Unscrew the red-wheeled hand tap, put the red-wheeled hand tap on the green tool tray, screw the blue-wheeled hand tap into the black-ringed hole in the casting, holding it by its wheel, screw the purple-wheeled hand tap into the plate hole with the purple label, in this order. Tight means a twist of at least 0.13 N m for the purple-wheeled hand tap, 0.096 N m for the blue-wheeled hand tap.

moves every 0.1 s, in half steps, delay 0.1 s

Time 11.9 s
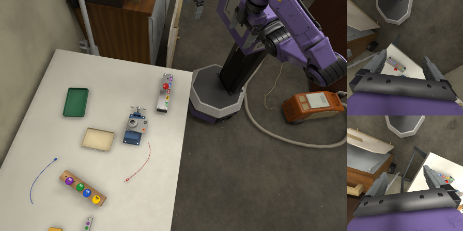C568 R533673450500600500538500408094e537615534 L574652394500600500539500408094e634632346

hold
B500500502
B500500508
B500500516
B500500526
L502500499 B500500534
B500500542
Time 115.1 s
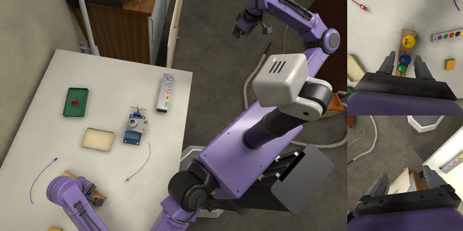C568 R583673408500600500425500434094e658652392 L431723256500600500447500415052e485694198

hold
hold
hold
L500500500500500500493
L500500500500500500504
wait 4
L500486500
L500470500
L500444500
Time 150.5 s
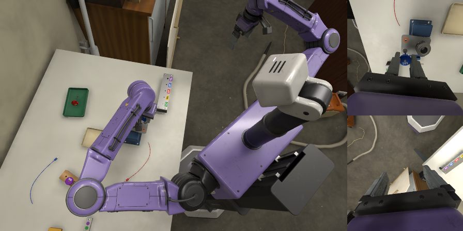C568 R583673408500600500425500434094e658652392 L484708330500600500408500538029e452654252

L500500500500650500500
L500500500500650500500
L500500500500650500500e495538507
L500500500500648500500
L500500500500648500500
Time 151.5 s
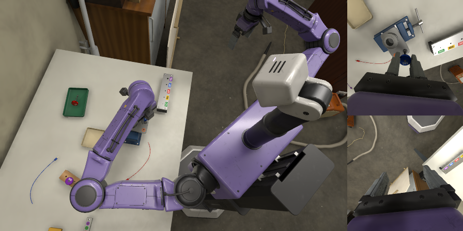C568 R583673408500600500425500434094e658652392 L484708330500600500579500561029e449668255

L500500500500648500500
L500500500500648500500
L500500500500648500500e503544512
L500500500500642500500
L500500500500602500500
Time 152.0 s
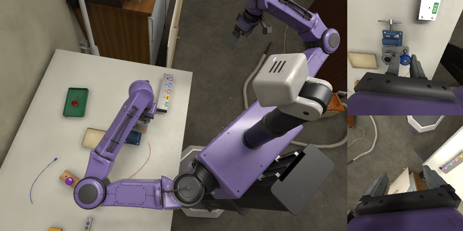C568 R583673408500600500425500434094e658652393 L484708330500600500593500463029e450676257

L500500500500558500500
hold
hold
hold
hold
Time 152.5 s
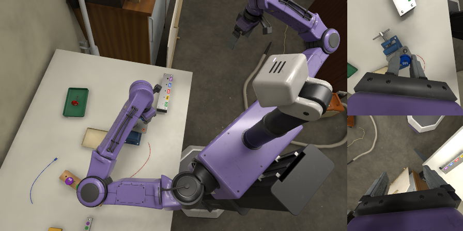C568 R583673408500600500425500434094e658652393 L484708330500600500567500425029e450680258

L500500500500498500511
hold
hold
hold
L500500500500476500500
L500500500500432500500
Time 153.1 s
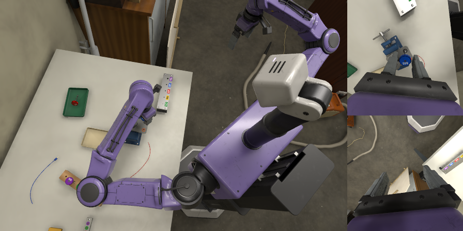C568 R583673408500600500425500434094e658652393 L484708330500600500567500426040e450680258

L500500500500388500500e498470492
L500498500500362500500
L499498498502354499500
L499500498502352499500e497464488
L500500500500352500500
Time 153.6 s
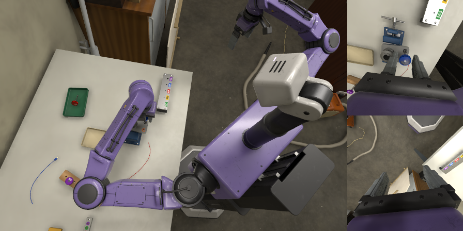C568 R583673408500600500425500434094e658652393 L484708330500600500600500497040e449674256

L500500500500352500500
L500498500500352500500e501464490
L500498500501352502500
L502500499500352500500
L500500500500352500500e503466494
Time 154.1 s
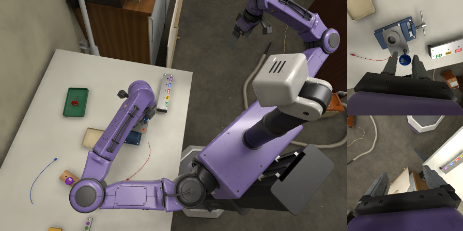C568 R583673408500600500425500434094e658652393 L484708330500600500553500585040e450666254

L500500500500352500500
L500500500500352500500e504470495
L500500500500352500500
L500500500500352500500e505470497
L500498500500352500500
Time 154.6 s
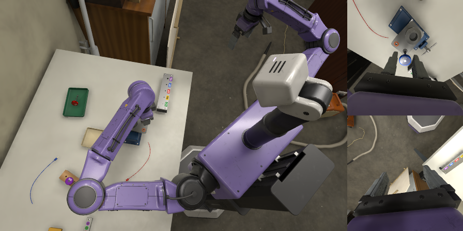C568 R583673408500600500425500434094e658652393 L484709330500600500454500589040e450659253

L500498500500352500500e507468496
L500498500500352500500
L500500500500352500500e508468493
L500500500500352500500
L500500500500352500500e509468495
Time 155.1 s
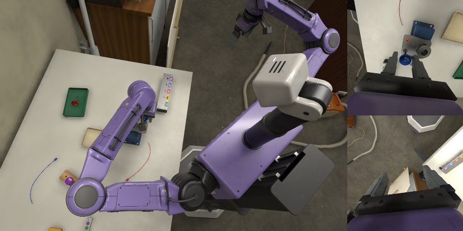C568 R583673408500600500425500434094e658652393 L484708330500600500400500505040e452652252

L500500500500352500500
L500500500500352500500e510470497
L500500500500352500500
L499498498502352499500
L499498498500352500500e517460497
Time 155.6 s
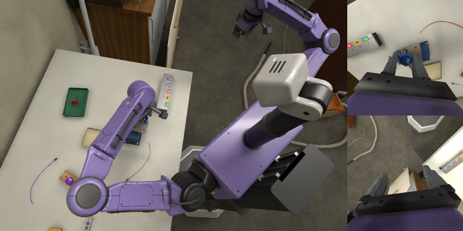C568 R583673408500600500425500434094e658652393 L484709330500600500446499416040e454645252

L500498500500352500500
L500500500500376500500e514468501
L500500500500420500500
L500500500500462500484
hold
